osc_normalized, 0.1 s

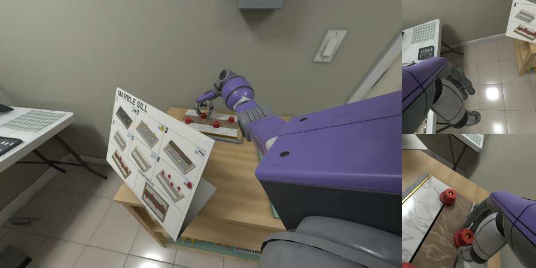R 561 -549 48, 0 0 -100, 92 39 0, 33, tips 15 22 124, 23 71 125, 7 70 126, -10 40 66. L 558 292 435, -37 20 -91, -79 44 42, 30, tips 15 -24 125, 23 -69 125, 6 -69 125, -10 -40 66. Base. Head -49 41. Camera 155 -63 458, 50 -56 -66, -75 -66 0

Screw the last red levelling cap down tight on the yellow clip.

[0.000, -0.001, -0.004, 0.000, -0.001, -0.031, 0.70, 0.000, 0.010, -0.005, 0.000, -0.016, -0.005, 0.000, 0.024, 0.000, 0.000, 0.000, 0.000, 0.000, 0.000, 0.000, 0.000, 0.000, 0.000, 0.38, 0.000, 0.000, 0.000, 0.000, 0.000, 0.000, 0.000, 0.000, 0.000, 0.000, 0.000, 0.000, 0.000, 0.000, 0.000, 0.000, 0.000]
